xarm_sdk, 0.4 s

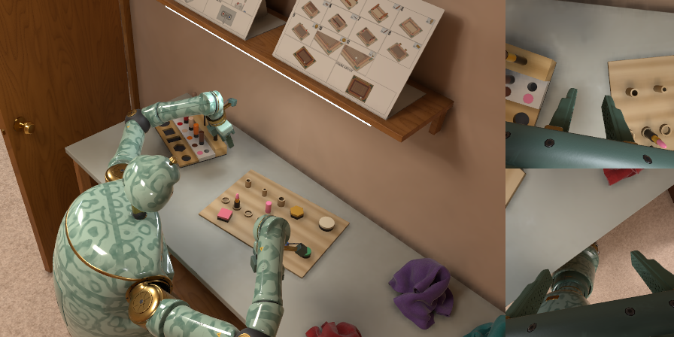R 417 -232 199, 0 0 -100, 0 -100 0, 110. L 515 436 155, 34 9 -94, 26 -97 0, 36. Base. Camera 25 -1054 1413, 28 70 -66, 94 -33 5
right.set_servo_cartesian([417.3, -231.8, 198.8, 180.0, 0.1, 0.0])
right.set_gripper_position(850)
left.set_servo_cartesian([515.5, 435.7, 155.1, -179.9, -20.4, 15.2])
left.set_gripper_position(278)
base.move(0.0, 0.0, 0.0)

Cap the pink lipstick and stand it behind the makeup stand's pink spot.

right.set_servo_cartesian([417.7, -232.0, 198.5, 180.0, 0.1, 0.0])
left.set_servo_cartesian([545.8, 340.2, 131.6, -180.1, -20.4, 10.8])
left.set_gripper_position(301)
base.move(0.2, -0.2, 0.0)
